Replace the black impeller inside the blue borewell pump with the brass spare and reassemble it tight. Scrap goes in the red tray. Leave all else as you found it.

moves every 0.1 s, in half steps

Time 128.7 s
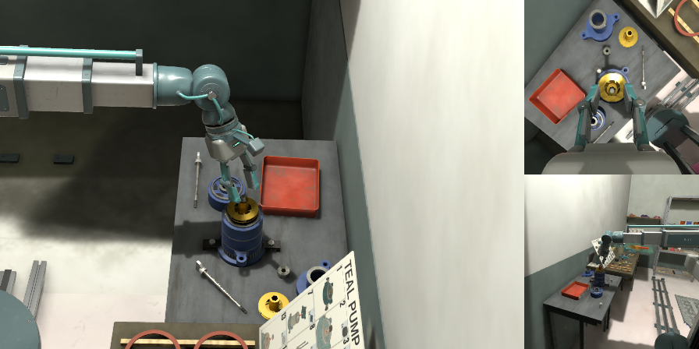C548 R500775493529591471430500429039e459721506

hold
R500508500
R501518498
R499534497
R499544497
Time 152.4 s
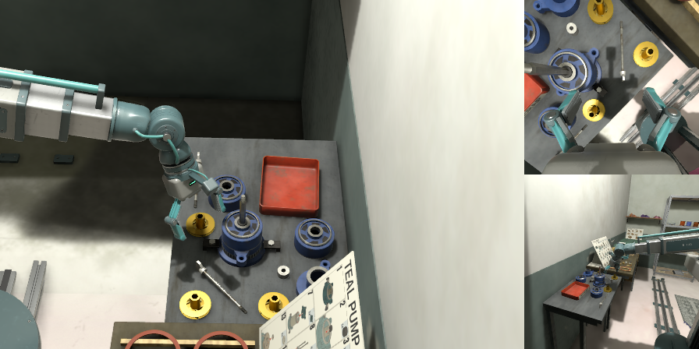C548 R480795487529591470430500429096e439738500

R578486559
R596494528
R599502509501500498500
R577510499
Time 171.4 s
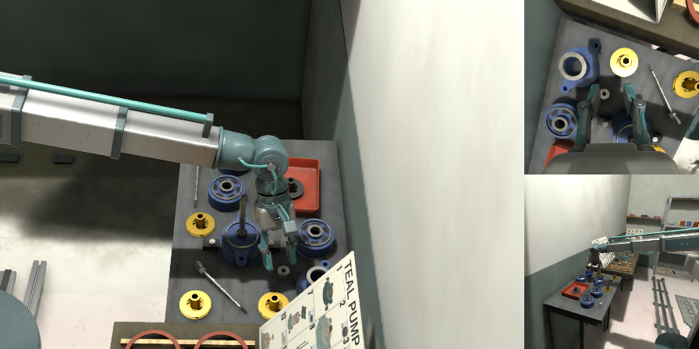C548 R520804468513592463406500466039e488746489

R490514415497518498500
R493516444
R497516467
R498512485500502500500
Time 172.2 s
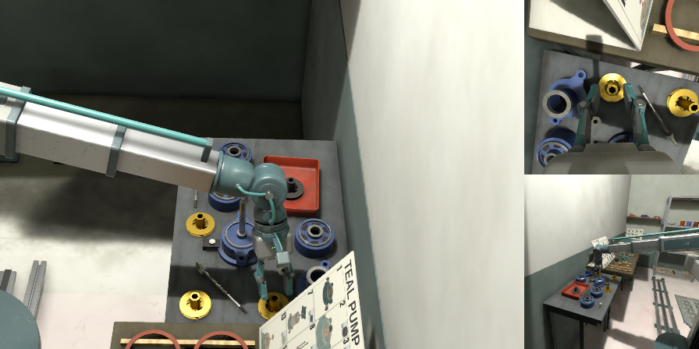C548 R518807455511591461403500475039e488749479

hold
R500498500500492500500
R500498500500484500500
R498500499500470500500
R498502499500458500500
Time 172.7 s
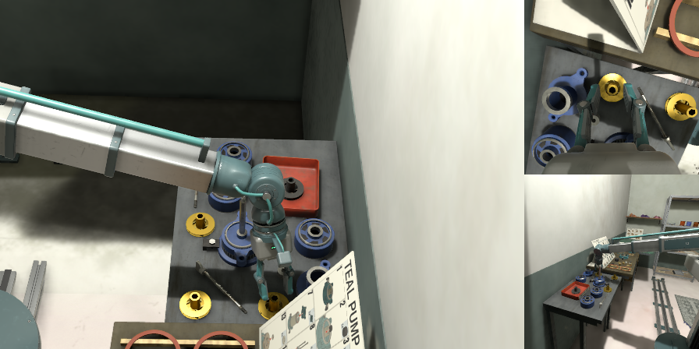C548 R518807455514591462406500466039e486749478

R496508500500454500500
R497514501500460500500
R497528501500476500500
R500538500500488500500
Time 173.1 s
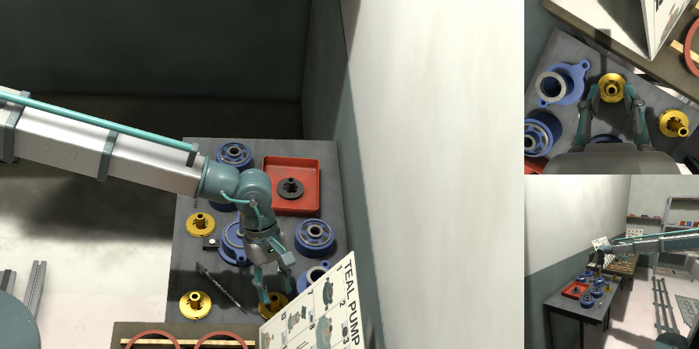C548 R518809455522591466416500446039e481751476

R500542500
R500534500500500500461
R500522500
hold
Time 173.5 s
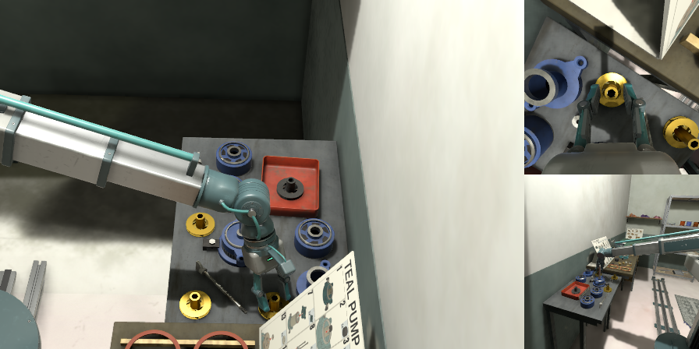C548 R518815455523591467417500444039e481757476

hold
hold
hold
hold
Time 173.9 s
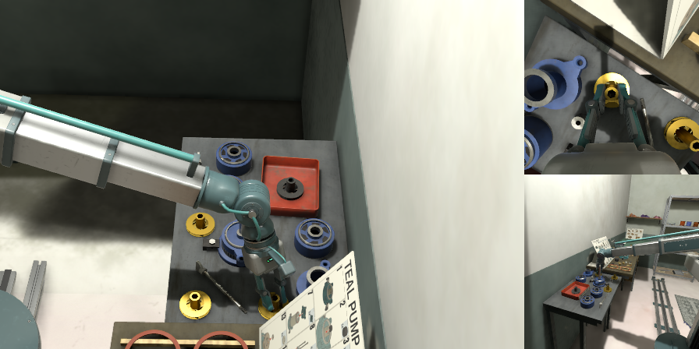C548 R518816455523591467417500444020e481757476

hold
R500498500
R500488500
R500476500
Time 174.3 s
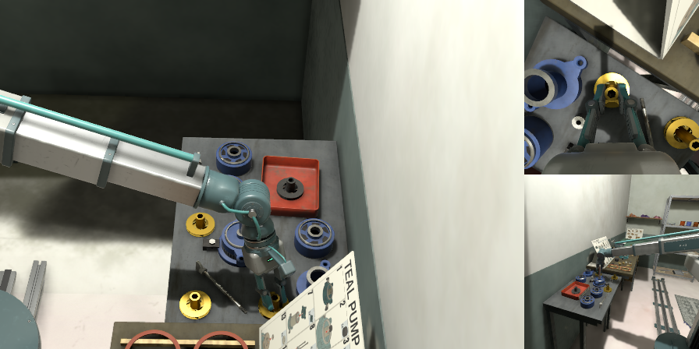C548 R518815455523592467417500444020e481757476

R500466500
R500464500
R500474500
hold
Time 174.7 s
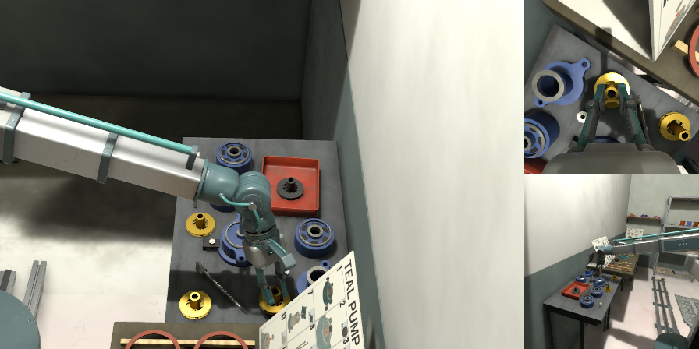C548 R518810455523592467417500444020e481752476

hold
R500498500
hold
R499496502
R497490505
R494478510500498500500
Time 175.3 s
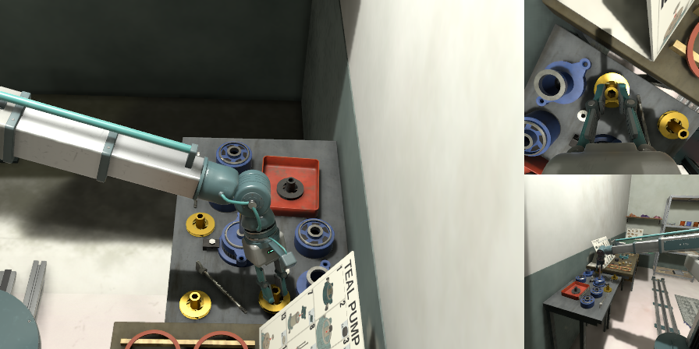C548 R518809455523592467417500444020e481751476

R490456520500496500500
R486434529500494500500
R481412540500494500500
R477398547500494500500
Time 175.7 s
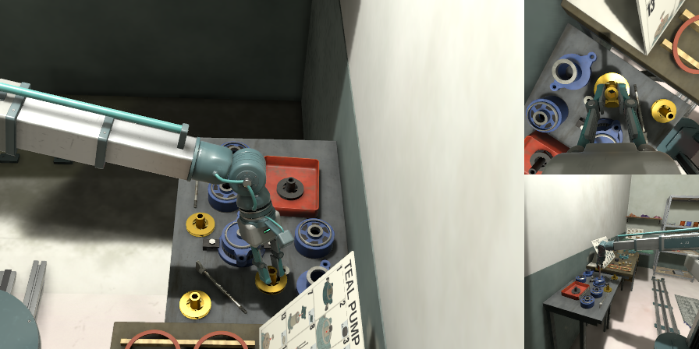C548 R515797461524592467419500441020e478742480

R474390552500492500500
R474390555500492500500
R472394563500492500500
R469404568500490500500
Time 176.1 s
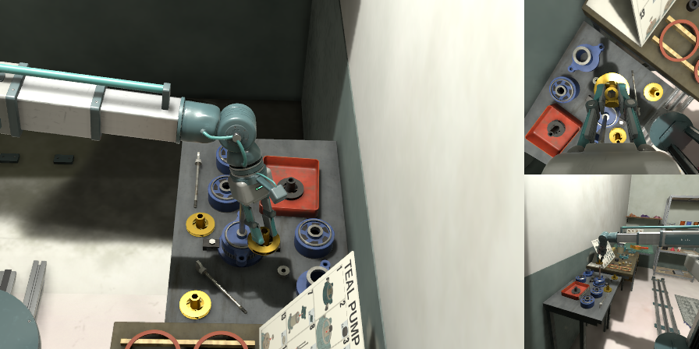C548 R510778471525592469422500437020e472725488

R461426580500488500500
R457450586500486500500
R457474589500488500500
R464492579498488499500
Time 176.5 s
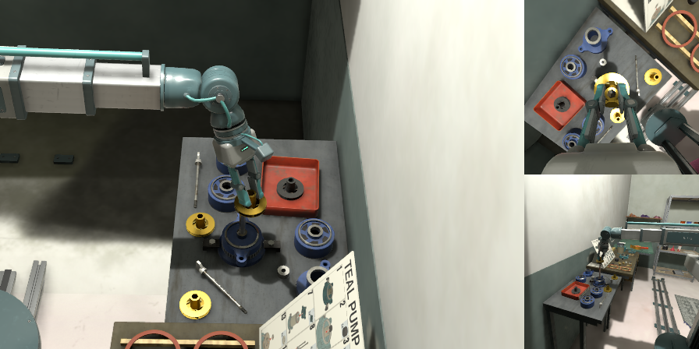C548 R503770486528591471427500431020e463716500

R472504558
R484510537500494500500
R491508518
hold
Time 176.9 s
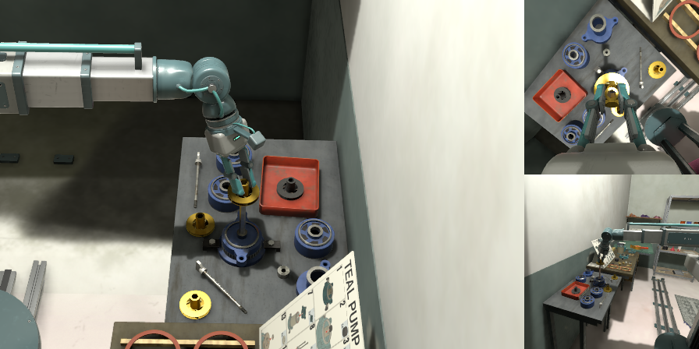C548 R500771492529591471430500429020e459717506

hold
hold
R500506500
R500514500
R500524500
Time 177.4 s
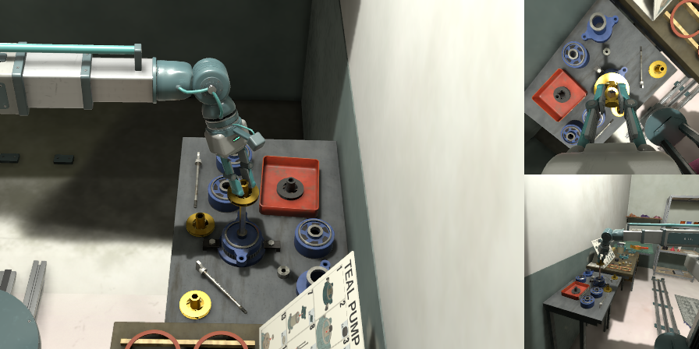C548 R500772493529591471430500429020e459719506

R501530498
R500530500500502500500
R500524500
hold
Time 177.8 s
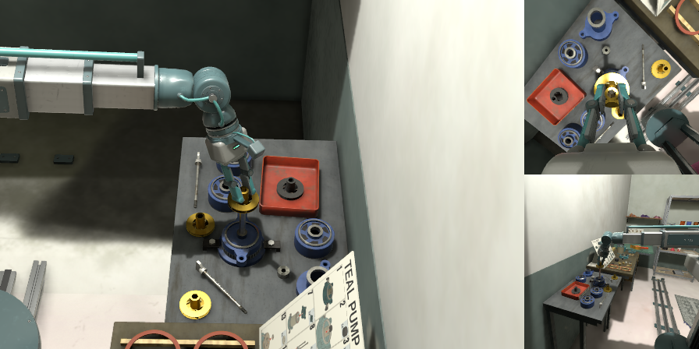C548 R500777493529591471429500429020e459723506

R500506500
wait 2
R500498500
R500500500
R500508500
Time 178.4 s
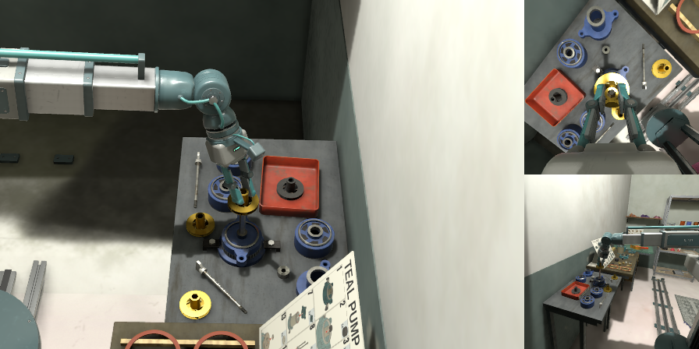C548 R500778493528591471429500430020e459724506

R500520500
R500542500
R500560500
R500576500
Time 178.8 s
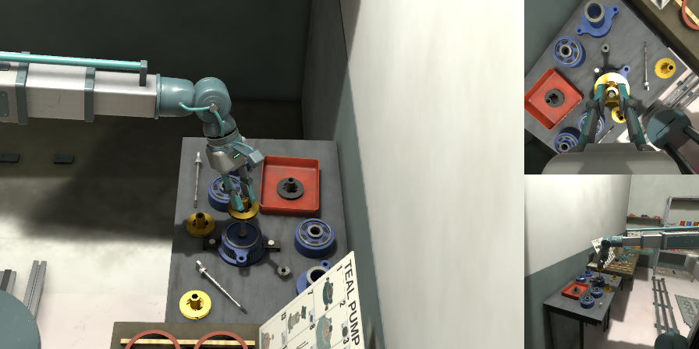C548 R500783493528591471429500430020e459729506

R500580500
R500576500
R500564500
R500548500
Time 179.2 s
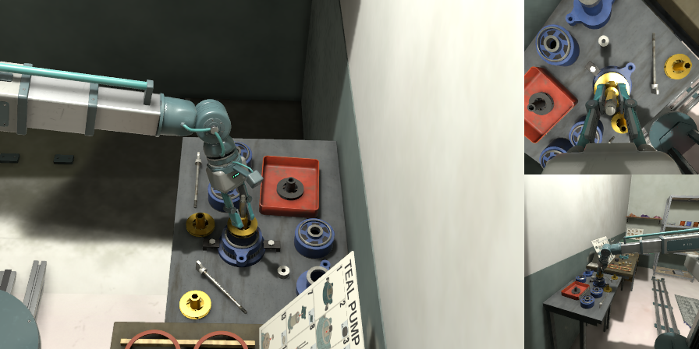C548 R500798493529591471429500430020e460741506

R500532500
hold
hold
hold
R500504500500500500519
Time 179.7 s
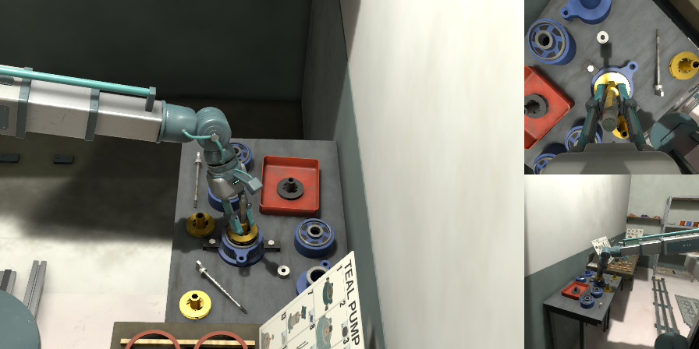C548 R500802493528591471429500430020e460744506

hold
hold
hold
hold
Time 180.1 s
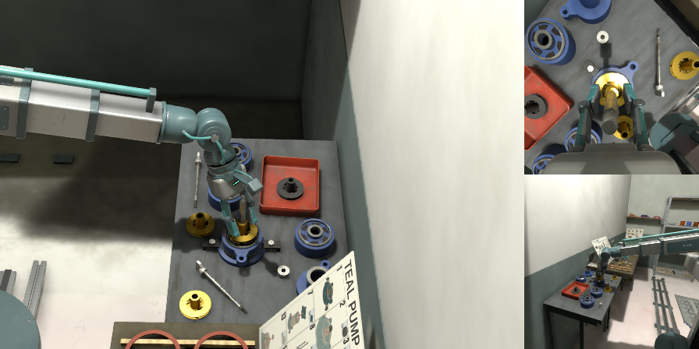C548 R500803493528591471429500430039e460745506

hold
R500494500
R500484500
R498472503
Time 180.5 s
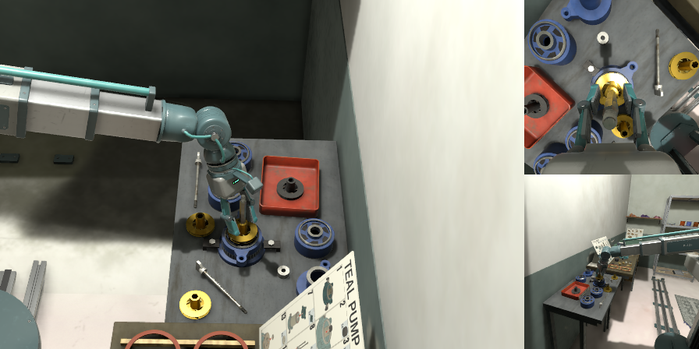C548 R500801493529591471429500430039e460744506

R494466510
R483470527
R469484549
R460500574500500500540
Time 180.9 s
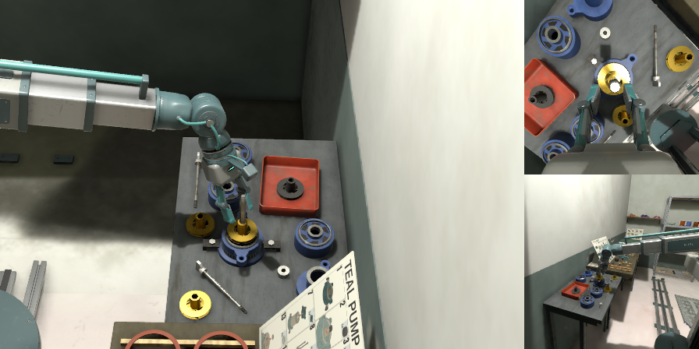C548 R498797497529591471429500430039e457739510

R457512598500500500540
R464516612500500500540
R475518621498500499540
R491518625498498499540
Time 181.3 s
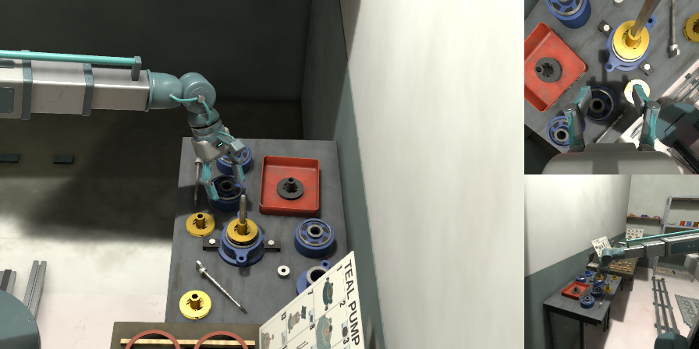C548 R491799518529591470429500430074e451741526

R503518625500500500529
R512518626
R515518626501500498500
R516518620
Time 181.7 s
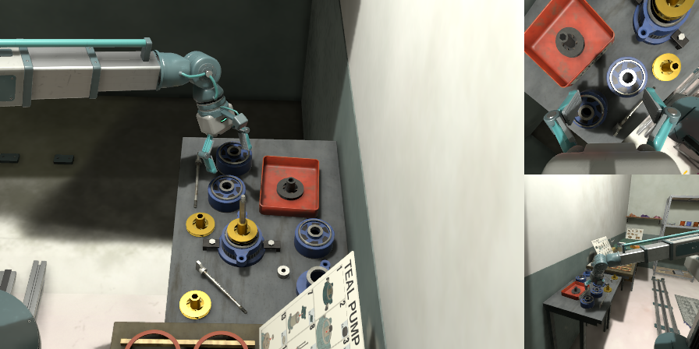C548 R493802538529591470429500430096e454745546

R514518608
R511520583
R507522552
R503518525
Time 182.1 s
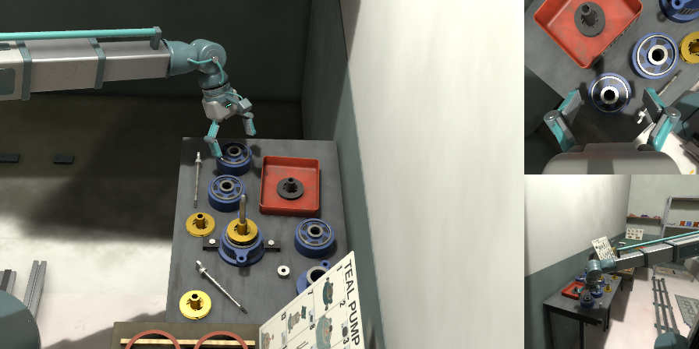C548 R495806554530591470429500429096e456748560

R502512511
hold
hold
R500500500
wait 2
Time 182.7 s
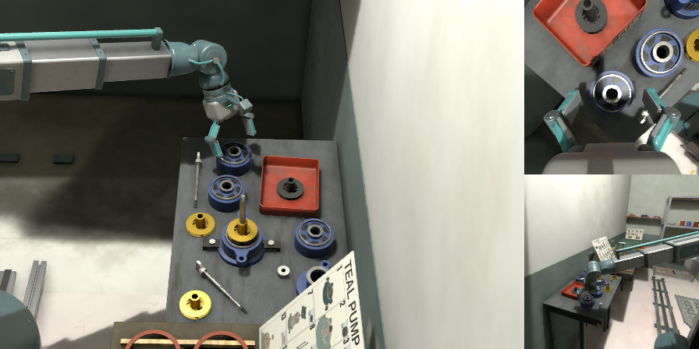C548 R495807555530591470429500429096e457749561

R500510500
R500524500
R499546502
R499560502
